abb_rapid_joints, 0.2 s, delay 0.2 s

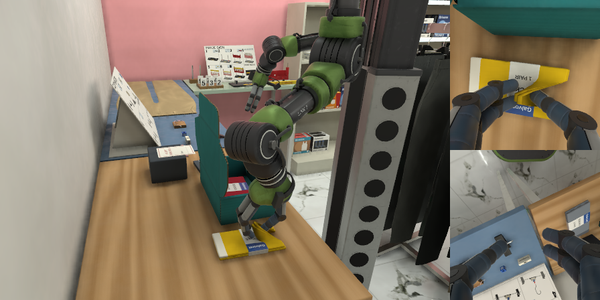R joints -6 -44 124 -30 -66 -70, 259 -220 142, 33 26 -91, -9 97 24, 44, tips 0 -31 146, 12 30 147, -12 30 147. L joints 52 -8 85 -9 -109 -39, 250 408 39, 20 -16 -97, -94 -32 -15, 14, tips 0 14 146, 12 -17 147, -12 -16 147. Torso joints 833. Base. Camera 291 973 464, 5 -92 -39, -100 -5 0
T_ROB_R: MoveAbsJ [-6.5,-43.6,123.8,-29.7,-66.4,-70.1], vmax, fine, tool0;
T_ROB_R: g_MoveTo 44.0;
T_ROB_R: Set_thumb [0.0,-31.2,145.6];
T_ROB_R: Set_index [11.5,29.9,146.8];
T_ROB_R: Set_middle [-11.5,30.0,146.8];
T_ROB_L: MoveAbsJ [52.0,-8.0,85.1,-9.2,-109.3,-39.1], vmax, fine, tool0;
T_ROB_L: g_MoveTo 13.6;
T_ROB_L: Set_thumb [0.0,14.4,145.6];
T_ROB_L: Set_index [11.5,-16.5,146.7];
T_ROB_L: Set_middle [-11.5,-16.0,146.5];
Set_torso [833.1];
Set_base [0.0,0.0,0.0];

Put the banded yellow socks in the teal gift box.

T_ROB_R: MoveAbsJ [-6.4,-43.6,123.8,-29.7,-66.4,-70.1], vmax, fine, tool0;
T_ROB_R: g_MoveTo 44.2;
T_ROB_R: Set_thumb [0.0,-31.4,145.7];
T_ROB_R: Set_index [11.5,30.3,147.0];
T_ROB_R: Set_middle [-11.5,30.3,147.0];
T_ROB_L: MoveAbsJ [52.4,-9.1,87.2,-9.6,-110.1,-39.7], vmax, fine, tool0;
T_ROB_L: g_MoveTo 6.3;
T_ROB_L: Set_thumb [0.0,9.0,144.3];
T_ROB_L: Set_index [11.5,-12.0,146.2];
T_ROB_L: Set_middle [-11.5,-12.4,146.3];
